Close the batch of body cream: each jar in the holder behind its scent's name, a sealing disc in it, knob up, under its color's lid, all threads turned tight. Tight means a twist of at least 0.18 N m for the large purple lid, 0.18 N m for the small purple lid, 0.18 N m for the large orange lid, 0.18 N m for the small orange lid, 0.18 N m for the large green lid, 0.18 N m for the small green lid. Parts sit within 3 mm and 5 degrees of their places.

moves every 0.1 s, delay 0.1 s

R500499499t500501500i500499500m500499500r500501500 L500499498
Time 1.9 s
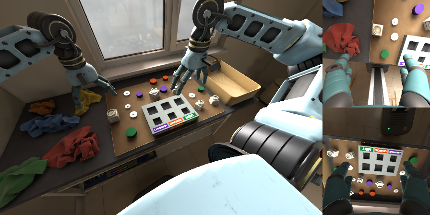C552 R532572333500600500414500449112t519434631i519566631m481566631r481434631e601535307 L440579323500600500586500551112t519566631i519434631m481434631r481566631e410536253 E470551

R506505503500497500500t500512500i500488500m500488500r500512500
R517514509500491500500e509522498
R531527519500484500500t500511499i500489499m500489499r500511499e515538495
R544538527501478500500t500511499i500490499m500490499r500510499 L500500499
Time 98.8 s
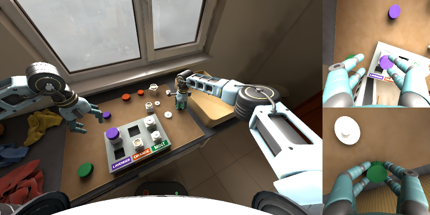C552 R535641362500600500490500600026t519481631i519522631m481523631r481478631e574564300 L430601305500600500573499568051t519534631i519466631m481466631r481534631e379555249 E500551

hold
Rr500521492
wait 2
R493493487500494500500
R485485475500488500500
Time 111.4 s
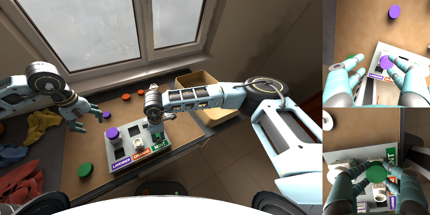C552 R498625305500600500521500402022t520482630i519520631m481518630r481482630e574558301 L430601305500600500573499568051t519534631i519466631m481466631r481534631e379554249 E500551

R501501498499547500500
R501501498499542500500
R501501498499540500500
R502501498499539500500
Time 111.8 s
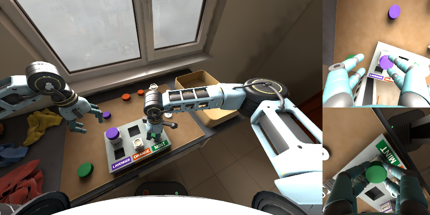C552 R498625305499600500471500404022t520482630i519520631m481518630r481483630e574559300 L430601305500600500573499568051t519534631i519466631m481466631r481534631e379554249 E500551

R501499499500494500500
hold
hold
hold
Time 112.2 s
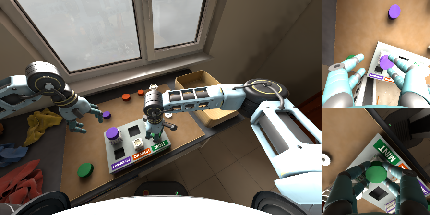C552 R498625305499600500468500405021t520482630i519520631m481518630r481482630e574559300 L430600305500600500573499568051t519534631i519466631m481466631r481534631e379554249 E500551

hold
R501499499500500500500
Rt499513495i500479491m500480491r500520491
Rt500502499i500496499m500496499r500504499
Rt500498500i500502500m500502500r500498500
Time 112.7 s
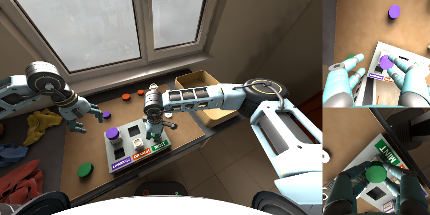C552 R498625305499600500471500404022t521482630i519520631m481518630r481482630e574559300 L430600305500600500573499568051t519534631i519466631m481466631r481534631e379554249 E500551

R501498499t500496500i500503500m500504500r500497500
R501494499t499494500i500505500m500507500r500494500
R501484499500500499500t499493501i500506500m500507500r500493500
R501471499t498495501r500493500
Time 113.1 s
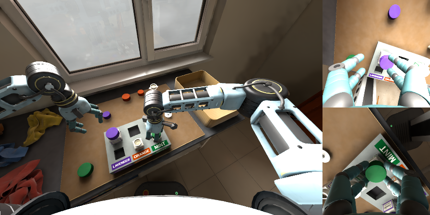C552 R498624305499600500471500404032t520476630i519525631m481524631r481477630e574559301 L430600305500600500573499568051t519534631i519466631m481466631r481534631e379554249 E500551

R501459499i500502500r500497500
R501454499t499500500
R501456499i500499500
R501465499
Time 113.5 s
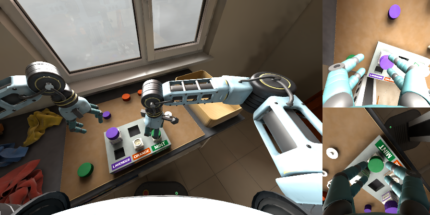C552 R498614305500600500471500404039t519473631i519528631m481527631r481472630e574554301 L430601305500600500573499568051t519534631i519466631m481466631r481534631e379554249 E500551

R501478499
hold
hold
hold
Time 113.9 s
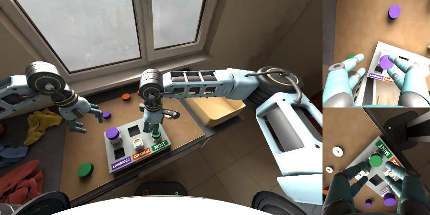C552 R498606305500600500471500404038t519473631i519527631m481527631r481472630e574551301 L430600306500600500573499568051t519534631i519466631m481466631r481534631e379554249 E500551

R501499499
hold
B500500501
B500499507
B500499515
B500498525
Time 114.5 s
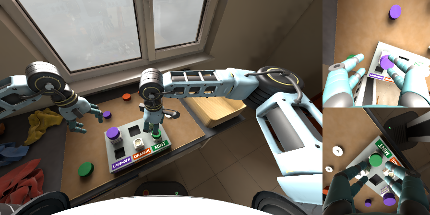C552 R498605305500600500471500404038t519473631i519527631m481527631r481472630e574550301 L430600305500600500573499568051t519534631i519466631m481466631r481534631e379554249 E500551

B499497534
B499496544
B499496552
B499496559
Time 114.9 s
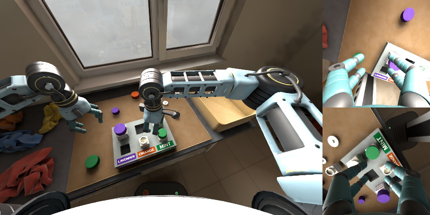C552 R498605305500600500471500404038t519473631i519527631m481527631r481472630e576550299 L430600305500600500573499568051t519534631i519466631m481466631r481534631e380554251 E500551

B499495565
B499494571
B499493577
B499493581
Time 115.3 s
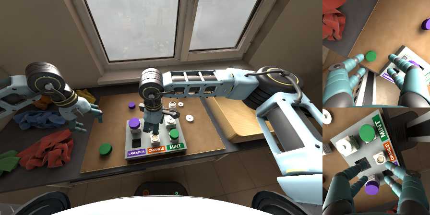C552 R498605305500600500471500404038t519473631i519527631m481527631r481472630e575550300 L430601305500600500573499568051t519534631i519466631m481466631r481534631e379554249 E500551

B499493584
B499493586
B499493587
B500493587
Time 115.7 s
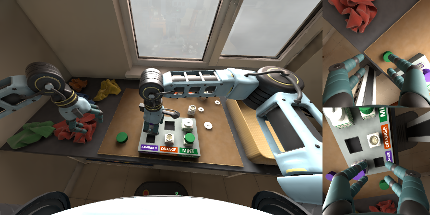C552 R498605305500600500471500404038t519473631i519527631m481527631r481472630e577550298 L430601305500600500573499568051t519534631i519466631m481466631r481534631e380554253 E500551

B500493585
B499493583
B499494580
B499494576
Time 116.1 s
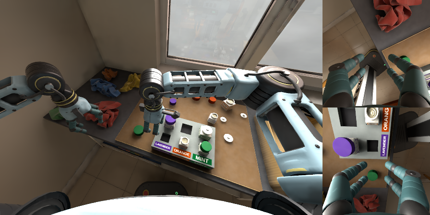C552 R498605305500600500471500404038t519473631i519527631m481527631r481472630e577550298 L430601305500600500573499568051t519534631i519466631m481466631r481534631e380554252 E500551

B499494571
B499495565
B499496558
B499496550
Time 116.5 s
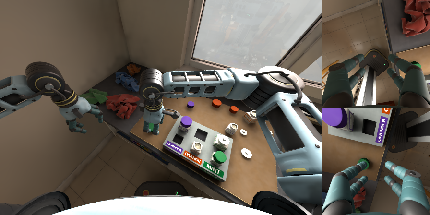C552 R498605305500600500471500404038t519473631i519527631m481527631r481472630e576550299 L430600306500600501573499568051t519534631i519466631m481466631r481534631e380554252 E500551

B499496542
B500497533
B500498524
B500499514
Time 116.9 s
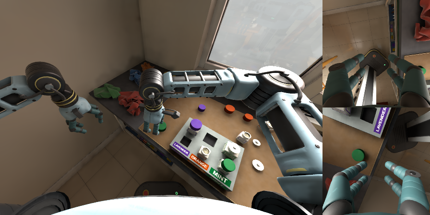C552 R498605305500600500471500404038t519473631i519527631m481527631r481472630e575550300 L430600306500600501573499568051t519534631i519466631m481466631r481534631e379554250 E500551

hold
hold
hold
R517501500500499500500t500491500i500509500m500509500r500492500
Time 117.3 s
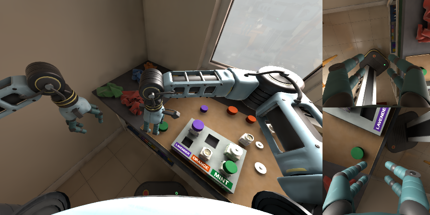C552 R498605305500600500471500404038t519473631i519527631m481527631r481472630e574550301 L430601306500600500573499568051t519534631i519466631m481466631r481534631e379554249 E500551

R534503502500498500500t500482500i500518500m500518500r500483500
R556506503500497500500
R572508504500495500500r500489500
R582509505500495500500
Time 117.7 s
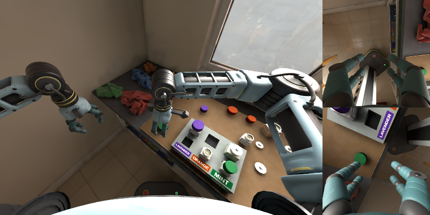C552 R508607306500600500473500404069t519457631i519542631m481542631r481458631e582551299 L430601305501600500573499568051t519534631i519466631m481466631r481534631e379554249 E500551

R587509505500494500500
R588509505500494499500
R588509505500494499500
R588509505500494499500
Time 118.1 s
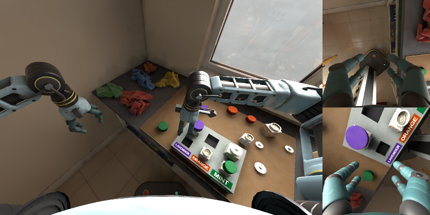C552 R534609308499600500479500402073t519455631i519545631m481545631r481455631e605553288 L430600306500600500573499568051t519534631i519466631m481466631r481534631e379554249 E500551

R588509505500495499500
R588509505500495499500
R589510505500495499500
R589509505500494499500
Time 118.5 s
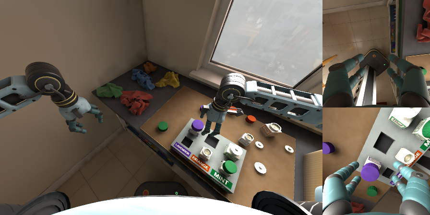C552 R557612310499600500484500401073t519455631i519545631m481545631r481455631e622555269 L430600306500600500573499568051t519534631i519466631m481466631r481534631e379554249 E500551

R589510505500494499500
R589509505500494499500
R589509505500494499500
R589509505500494499500
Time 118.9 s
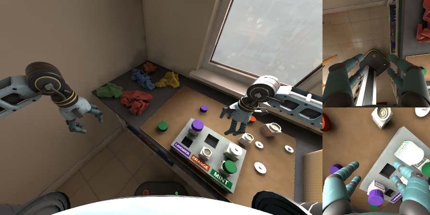C552 R584615312499600500490500401073t519455631i519545631m481545631r481455631e630556251 L430600306500600500573499568051t519534631i519466631m481466631r481534631e379554249 E500551

R589510505500494498500
R589510506500495498500
R589510506501495499500
R589509506501495499500
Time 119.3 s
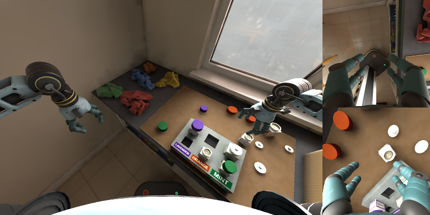C552 R614618315499600499497499400073t519455631i519545631m481545631r481455631e632555241 L430600306500600500573499568051t519534631i519466631m481466631r481534631e379554249 E500551

R588509505501494499500
R583509505501494499500
R576509504500494498500
R564508504500495498500
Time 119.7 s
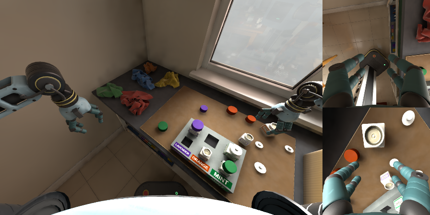C552 R640621316498600500503500400073t519455631i519545631m481545631r481455631e632555241 L430600306500600501573499568051t519534631i519466631m481466631r481534631e379554249 E500551

R551506503501496498500
R533504502
hold
R507500500
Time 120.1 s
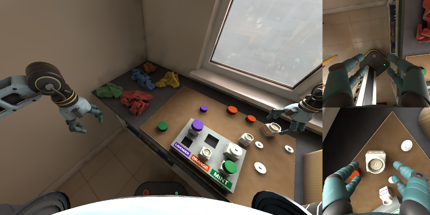C552 R655624317499600500507500400073t519455631i519545631m481545631r481455631e631557245 L430600306500600500573500568051t519534631i519466631m481466631r481534631e378554249 E500551

hold
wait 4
R498499500
hold
hold
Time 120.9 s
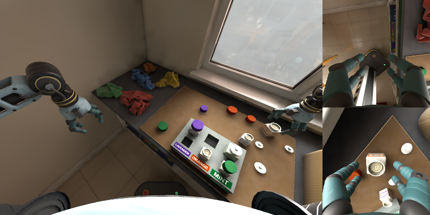C552 R656624318500600500507500400073t519455631i519545631m481545631r481455631e631557246 L430600306500600500573500568051t519534631i519466631m481466631r481534631e379554249 E500551

hold
hold
R499509499500501500500t500506500i500495500m500494500r500506500
R499518499499502500500
R499526499t500506500i500495500r500506500
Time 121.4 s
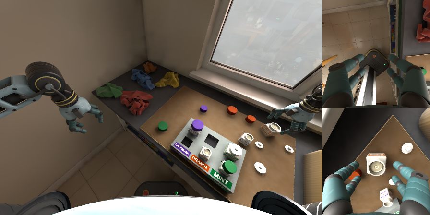C552 R656624318500600500507500400071t519457631i519544631m481544631r481456631e631557246 L430600306500600500573500568051t519534631i519466631m481466631r481534631e379554249 E500551

R499527499t500505500i500495500m500495500r500506500
R500522499t500505500i500495500m500495500r500505500
R499516499t500505500i500495500m500495500r500505500
R499509499t500505500i500495500m500495500r500505500
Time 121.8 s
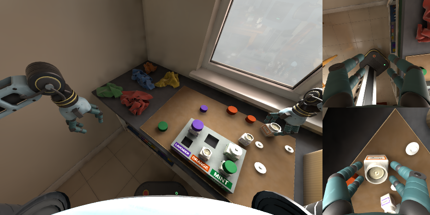C552 R656631318500600499505499400059t519463631i519539631m481538631r481463631e630558248 L430600306500600500573500568051t519534631i519466631m481466631r481534631e379554249 E500551

R499504499t500501500i500495500m500495500r500505500
Rt500503500
Rt500509499i500486498m500486498r500514498
Rt500516497i500477495m500477495r500523495
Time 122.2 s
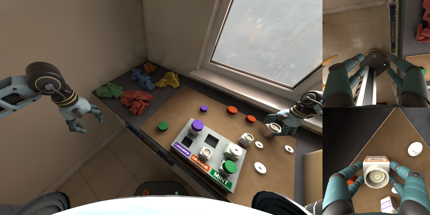C552 R656634318500600499505499400051t519467631i519535631m481534631r481467631e630559249 L430600306500600500573499568051t519534631i519466631m481466631r481534631e379554249 E500551

Rt500517496i500474494m500474494r500526494
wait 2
R488490497501496500500
R476479494501493500500
R457467491501488500500
R443458487500484500500
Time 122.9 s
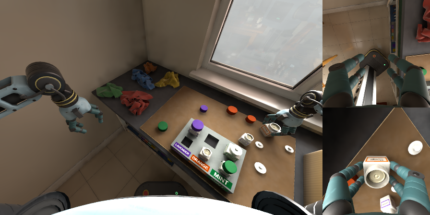C552 R653633317500600500508500400050t519468631i519534631m481534631r481468631e630558246 L430600306500600500573500568051t519534631i519466631m481466631r481534631e378554249 E500551

R432455486500482500500
R427455485500481501500
R424459484500480501500
R423462484500480501500
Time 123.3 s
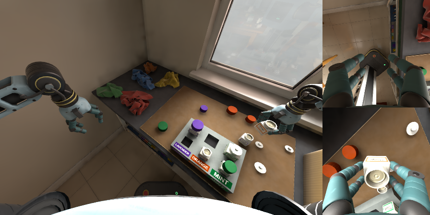C552 R635620314500600500525500403050t519468631i519534631m481534631r481468631e632555238 L430600306500600500573500568051t519534631i519466631m481466631r481534631e379554249 E500551

R421467483500480501500
R419472483500480501500
R417479482499480500500
R417486482499480500500
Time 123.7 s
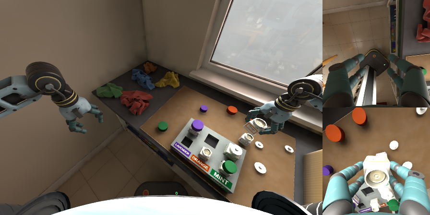C552 R615611310500600501542501409050t519468631i519534631m481534631r481468631e632553235 L430600306500600500573500568051t519534631i519466631m481466631r481534631e379555249 E500551

R417498482499480500500
R420511483500480501500
R429526485500480501500
R441536487500481501500e493512535
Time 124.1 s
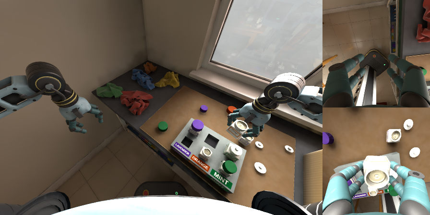C552 R587608305501600500562500422050t519468631i519534631m481534631r481468631e631555243 L430600306500600500573500568051t519534631i519466631m481466631r481534631e379555249 E500551

R456540490500483501500e493511529
R470537492500486501500e493510522
R483526495e496506513
hold
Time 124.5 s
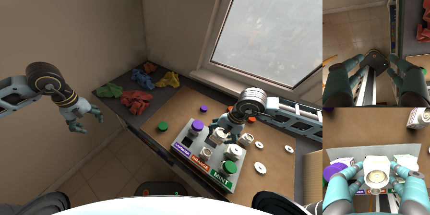C552 R571620301500600500576500435050t519468631i519534631m481534631r481468631e629558252 L430600306500600500573500568051t519534631i519466631m481466631r481534631e379554249 E500551

hold
hold
hold
hold
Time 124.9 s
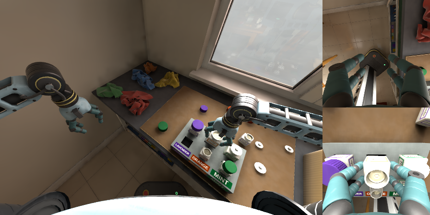C552 R569624301500600500578500438050t519468631i519534631m481534631r481468631e629559254 L430601306500600500573500568051t519534631i519466631m481466631r481534631e379554249 E500551

hold
R500500500
R499502500499500500500
R499504500
R499506499
R500507499
R500507499
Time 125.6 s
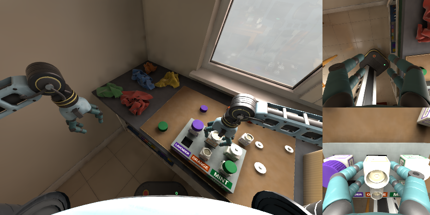C552 R569625301500600499578500438050t519468631i519534631m481534631r481468631e628560255 L430601306500600500573500568051t519534631i519466631m481466631r481534631e379555249 E500551

R500507499
R500507499
R500507499
R500507499
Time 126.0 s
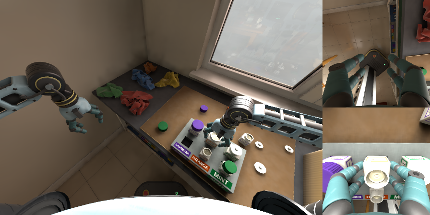C552 R569628301500600499578500438050t519468631i519534631m481534631r481468631e628560255 L430601306500600500573499568051t519534631i519466631m481466631r481534631e379555249 E500551

hold
R500502499
hold
hold
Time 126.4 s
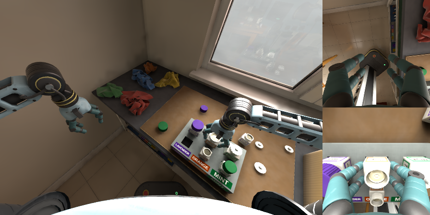C552 R569629301500600499578500438050t519468631i519534631m481534631r481467631e628561255 L430601306500600500573499568051t519534631i519466631m481466631r481534631e379555249 E500551

R501501499t500509498i500485497m500485497r500514497
Rt500501500i500499500m500499500r500501500
Rt500498500i500502500m500502500r500498500
Rt500496500i500504500m500504500r500497500
Rt500493500i500507500m500507500r500493500
R500500499t500493500r500493500
Rt500496500i500502500m500503500r500496500
hold
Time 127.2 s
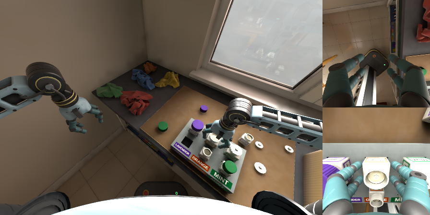C552 R569630301500600499578500438064t519460631i519541631m481540631r481461631e628561255 L430601306500600500573500568051t519534631i519466631m481466631r481534631e379555249 E500551

hold
hold
R501484499501501500500t500503500i500497500m500496500r500503500
R503467499501503500500t500507500i500491500m500491500r500509500
R514448500501505500500t500503500i500497500m500497500r500503500
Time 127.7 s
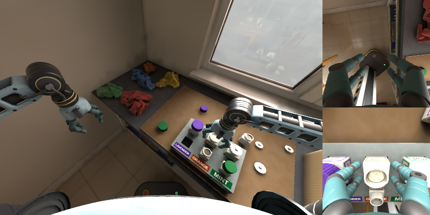C552 R569628301500600500578500437063t519461631i519539631m481539631r481461631e628561255 L430601306500600500573500568051t519534631i519466631m481466631r481534631e379554249 E500551

R528442500501506499500t500499500i500501500m500501500r500499500
R549455502500507499500
R567477503500508500500
R578502504499508500500
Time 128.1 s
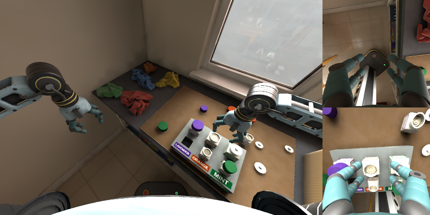C552 R575614302500600501574501433060t519462631i519538631m481538631r481462631e631556248 L430601306500600500573499568051t519534631i519466631m481466631r481534631e379555249 E500551

R581520504500508500500m500501500
R576530503500508499500
R569534503500508499500
R558532502500507499500
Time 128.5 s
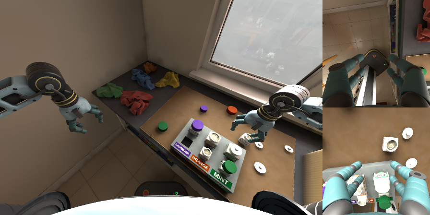C552 R601618304499600500568501426061t519461631i519539631m481539631r481462631e632554235 L430601306500600500573499568051t519534631i519466631m481466631r481534631e379555249 E500551

R546527501500506499500
R530518500
hold
hold
